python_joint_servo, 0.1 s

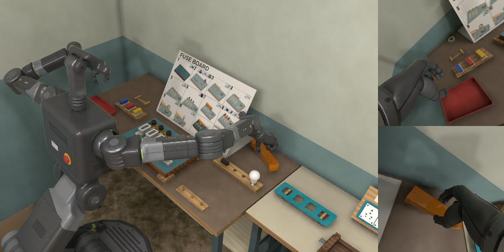R joints 105 42 -119 60 79 -45 50, 686 -407 47, 0 0 -100, 93 -36 0, 35, tips 15 22 124, 23 71 125, 6 72 125, -10 40 63, -21 40 57. L joints 140 103 -112 131 79 -80 29, 361 406 172, 0 -1 -100, -100 0 0, 31, tips 15 -24 124, 24 -70 126, 7 -70 125, -10 -41 66, -21 -39 59. Torso joints 223. Base. Camera -507 -1193 1272, 53 58 -62, 74 -67 1
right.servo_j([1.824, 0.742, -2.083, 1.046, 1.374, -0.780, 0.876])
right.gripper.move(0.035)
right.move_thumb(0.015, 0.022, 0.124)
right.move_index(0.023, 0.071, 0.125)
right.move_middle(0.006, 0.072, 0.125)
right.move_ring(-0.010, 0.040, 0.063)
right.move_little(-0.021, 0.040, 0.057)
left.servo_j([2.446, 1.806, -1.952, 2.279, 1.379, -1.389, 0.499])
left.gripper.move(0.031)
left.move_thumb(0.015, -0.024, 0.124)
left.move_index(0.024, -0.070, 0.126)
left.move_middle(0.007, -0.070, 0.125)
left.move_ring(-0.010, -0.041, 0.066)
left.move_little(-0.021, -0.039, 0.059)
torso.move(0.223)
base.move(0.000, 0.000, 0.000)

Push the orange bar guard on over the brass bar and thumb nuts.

right.servo_j([1.901, 0.751, -2.100, 1.070, 1.416, -0.829, 0.848])
right.gripper.move(0.020)
right.move_thumb(0.017, 0.046, 0.117)
right.move_index(0.022, 0.059, 0.122)
right.move_middle(0.005, 0.058, 0.121)
right.move_ring(-0.010, 0.040, 0.061)
right.move_little(-0.021, 0.040, 0.055)
left.servo_j([2.445, 1.807, -1.953, 2.280, 1.378, -1.388, 0.499])
left.move_thumb(0.015, -0.023, 0.125)
left.move_middle(0.007, -0.069, 0.125)
